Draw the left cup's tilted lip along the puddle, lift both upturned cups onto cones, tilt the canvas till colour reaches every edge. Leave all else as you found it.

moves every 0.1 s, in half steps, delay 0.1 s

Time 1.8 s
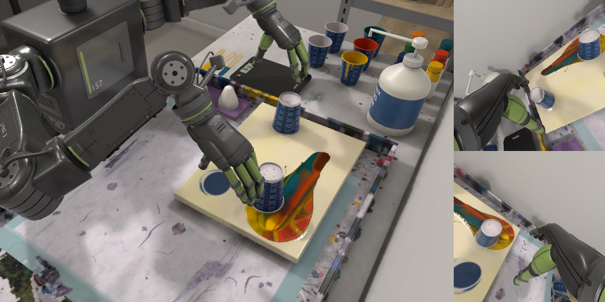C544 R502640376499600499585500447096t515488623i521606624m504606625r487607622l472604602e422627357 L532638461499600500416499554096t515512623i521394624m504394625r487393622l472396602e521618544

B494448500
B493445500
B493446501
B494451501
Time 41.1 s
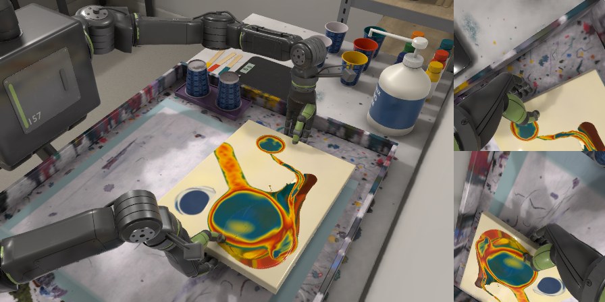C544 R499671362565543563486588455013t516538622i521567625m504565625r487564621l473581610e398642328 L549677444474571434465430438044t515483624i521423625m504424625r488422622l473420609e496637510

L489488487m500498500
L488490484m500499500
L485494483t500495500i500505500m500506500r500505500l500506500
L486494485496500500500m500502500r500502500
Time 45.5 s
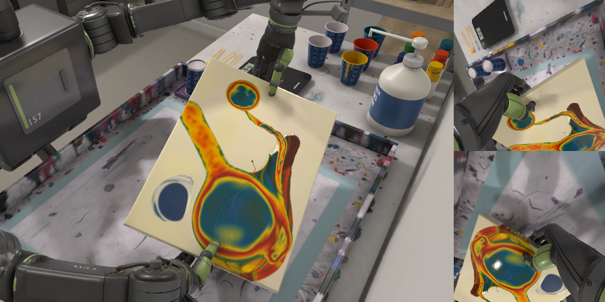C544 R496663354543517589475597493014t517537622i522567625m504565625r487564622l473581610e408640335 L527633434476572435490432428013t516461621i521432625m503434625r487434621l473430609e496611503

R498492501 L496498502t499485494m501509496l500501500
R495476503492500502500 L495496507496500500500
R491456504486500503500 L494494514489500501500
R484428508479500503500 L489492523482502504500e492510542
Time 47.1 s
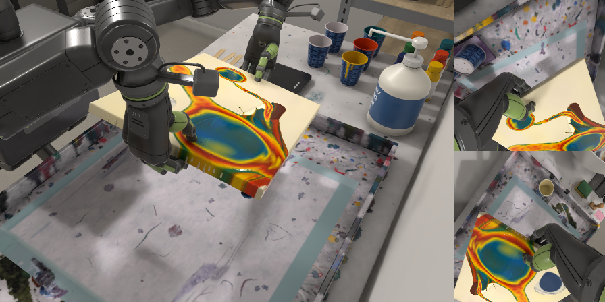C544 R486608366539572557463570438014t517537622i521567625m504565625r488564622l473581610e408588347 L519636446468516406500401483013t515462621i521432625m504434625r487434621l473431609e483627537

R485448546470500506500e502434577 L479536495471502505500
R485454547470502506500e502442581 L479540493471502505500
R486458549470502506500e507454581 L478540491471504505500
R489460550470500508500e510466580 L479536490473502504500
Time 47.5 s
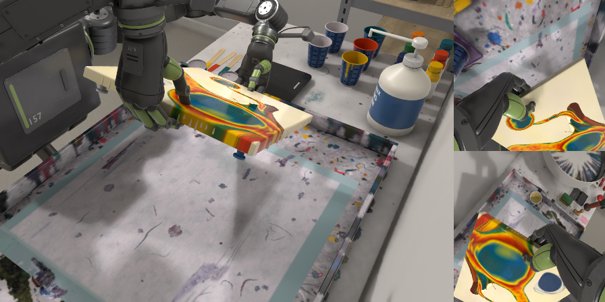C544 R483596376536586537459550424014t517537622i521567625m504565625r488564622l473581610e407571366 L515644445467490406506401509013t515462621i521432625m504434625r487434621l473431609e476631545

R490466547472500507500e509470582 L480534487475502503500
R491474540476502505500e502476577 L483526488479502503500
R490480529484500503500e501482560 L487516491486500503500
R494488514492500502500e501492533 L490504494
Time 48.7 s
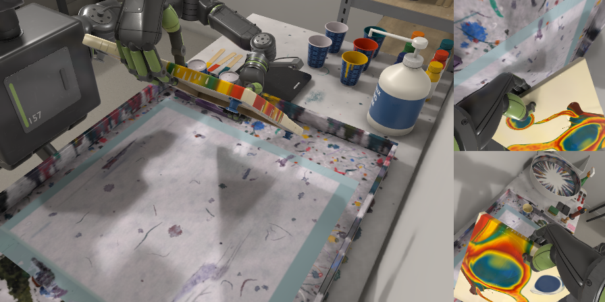C544 R481589386532593518457532415014t517537622i521567625m504565625r488564622l473581610e407564382 L511652443467470411509405529014t516463622i522433625m504435625r488434621l472431609e475633546

hold
hold
hold
hold
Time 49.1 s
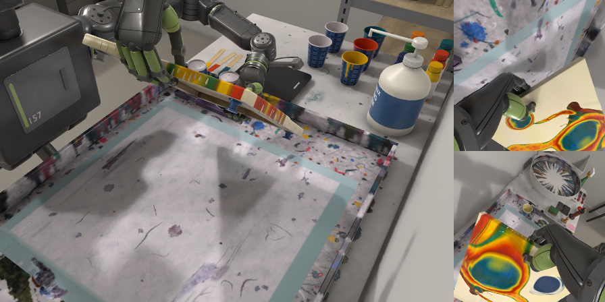C544 R481589386532593518457532415014t517537622i521567625m504565625r488564622l473581610e407564382 L511652443467470411509405529014t516463622i521433625m504435624r488434621l472431609e475633546

hold
hold
hold
hold
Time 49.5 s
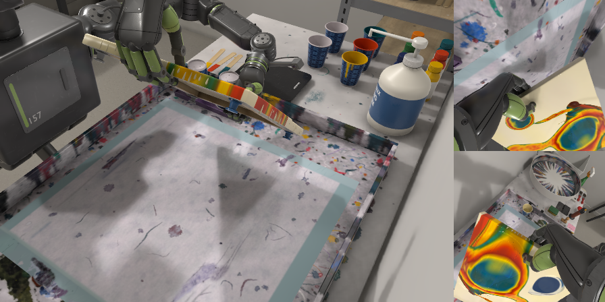C544 R481589386532593518457532415014t517537622i521567625m504565625r488564622l473581610e407564382 L511652443467470411509405529014t516463622i521433625m504435624r488434621l472431609e475633546

hold
hold
hold
hold
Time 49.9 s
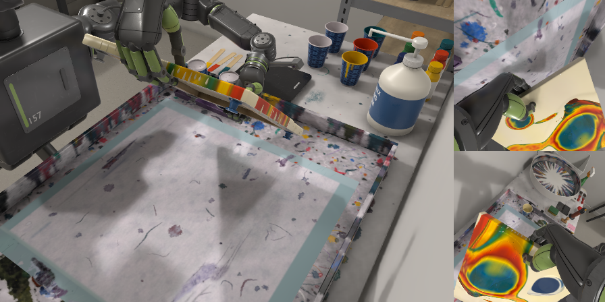C544 R481589386532593518457532415014t517537622i521567625m504565625r488564622l473581610e407564382 L511652443467470411509405529014t516463622i521433625m504435624r488434621l472431609e475633546

hold
hold
hold
Lt502483493r499501500l501501500
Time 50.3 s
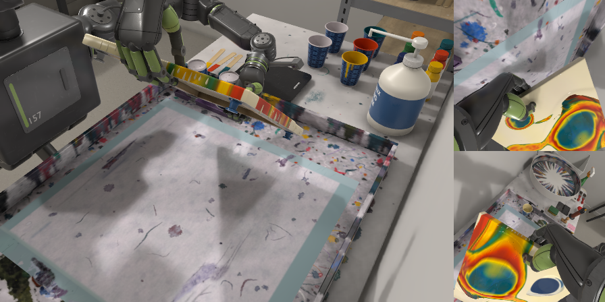C544 R481589386532593518457532415014t517537622i521567625m504565625r488564622l473581610e407564382 L511652443467470411509405529014t516463622i521433625m504435624r488434621l472431609e475633546

hold
hold
hold
hold
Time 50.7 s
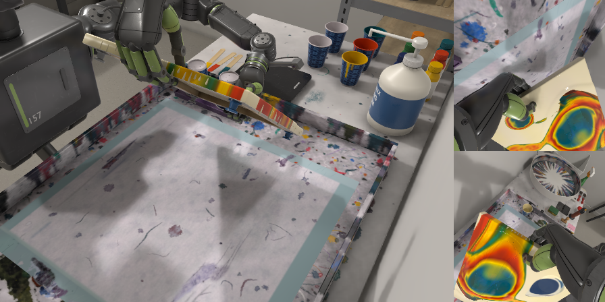C544 R481589386532593518457532415014t517537622i521567625m504565625r488564622l473581610e407564382 L511652443467470411509405529014t517463622i521433625m504435624r487434621l473432609e475633546

hold
hold
hold
hold
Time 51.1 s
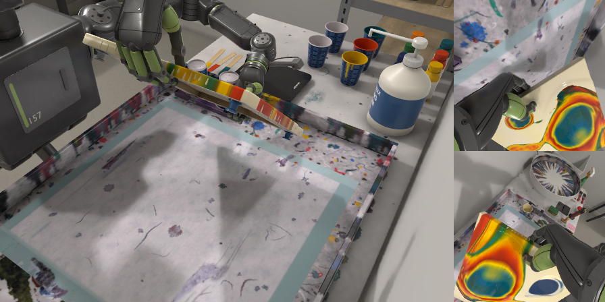C544 R481589386532593518457532415014t517537622i521567625m504565625r488564622l473581610e408564382 L511652443467470411509405529014t517463622i521433625m504435624r487434621l473432609e475633546

hold
hold
hold
hold
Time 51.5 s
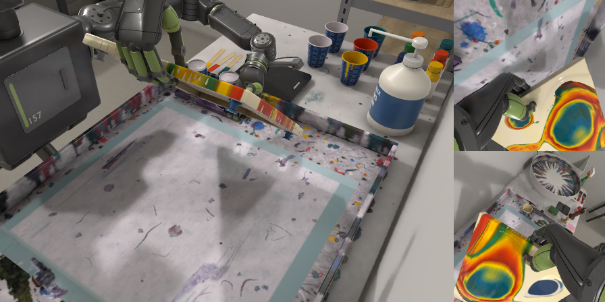C544 R481589386532593518457532415014t517537622i521567625m504565625r488564622l473581610e408564382 L511652443467470411509405529014t517463622i521433625m504435624r487434621l473432609e475633546

Lt499483494
hold
hold
R495508494500498496500 L505496497502498495500
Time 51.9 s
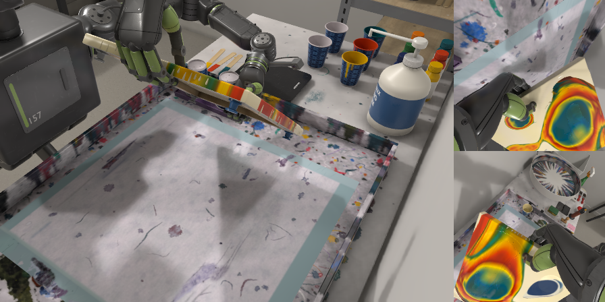C544 R481589386532593518457532415014t517537622i521567625m504565625r488564622l473581610e408564382 L511652443467470411509405529014t516463622i521433625m504435624r487434621l473432609e475633546

R495520489501496488500e477496458 L516498497505498487500
R493532481502496481500e463496438 L527496496505496478500
R495542476503494474500e453498427 L537494493505492473500
R495550476504492471500e450508422 L539494494505492469500
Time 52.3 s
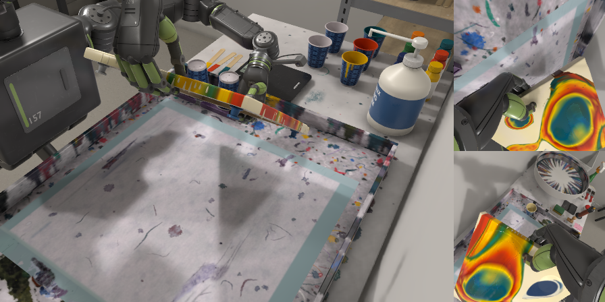C544 R481593384540589520462536415014t517537622i521567625m504565625r488564622l473581610e402563373 L515652443466474410500404527014t516463622i521433625m504435624r487434621l473432609e476633545

R495554476506492471500 L540494496506492466500
R499556476505492469500 L540492496506490468500
R501556475503494470500t500519492i499486496r500496498 L538490495506490468500
R503558474503494470500 L536490496506490466500
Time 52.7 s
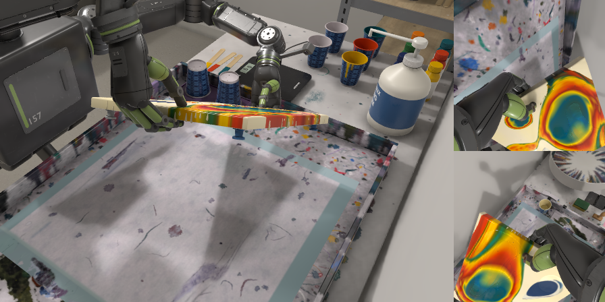C544 R482605378559576527477547415014t517537622i521567625m504565625r488564622l473581610e391566355 L525652442467485407476406523014t516463622i521433625m504435624r487434621l473432609e477633543

R506560475503492470500 L533490495506490466500
R507560474504492471500 L530490494506490468500t501482492i499516495m500507497r501502500l499500500
R509560473506492471500 L527488496506492468500
R512562474505494469500 L525488497506492468500
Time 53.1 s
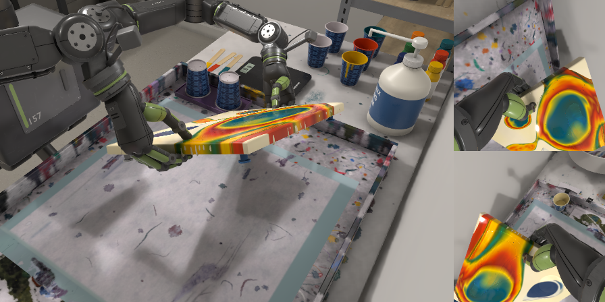C544 R484618373573560533495554416014t517537622i521567625m504565625r487564621l473581610e384574343 L533652441471497404453413517014t516463622i521433625m504435624r487435621l473432609e478633543

R513562476503494470500e491540464 L524488495506490468500
R514560475501492470500e498546465 L520488495506490468500t500483494r500503499l500501500
R515558477502494472500e503552465 L516488497506490471500
R512546483503496479500 L512490496504492476500
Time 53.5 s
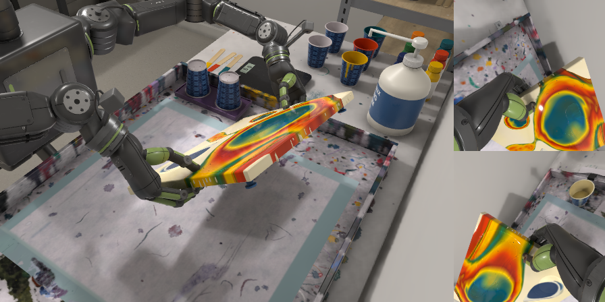C544 R488632368583539540513556418014t517537622i521567625m504565625r487564621l473581610e381584333 L539650440477507403433427511014t516463622i521433625m504435624r488435621l472432609e478633542

R507528488502498486500 L507492496503496483500
R504510494 L502494499502498490500
R499500498497500499500
R497496499 L496496502502498499500
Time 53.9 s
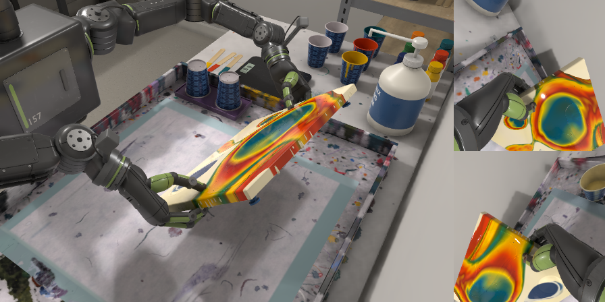C544 R490639366585528544522556421014t517537622i521567625m504565625r487564621l473581610e382593328 L541649439481512403424436507014t516463622i521433625m504435624r488436621l472432609e478632543

R496498497498502501500
L497496499
hold
R497496499
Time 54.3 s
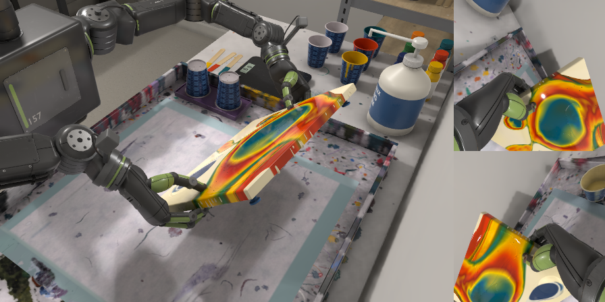C544 R490639366585528544523556420014t517537622i521567625m504565625r487564621l473581610e382593328 L541649439481512403424436507014t516463622i521433625m504435624r488436621l472432609e478632543

hold
hold
hold
hold
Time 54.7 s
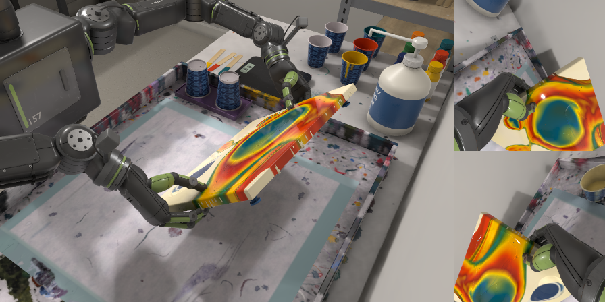C544 R491639366585528544523556420014t517537622i521567625m504565625r487564621l473581610e382593328 L541649439481512403424436507014t516463622i521433625m504435624r488436621l472432609e478632543

hold
hold
Lt500482492r500502500l500502500
hold
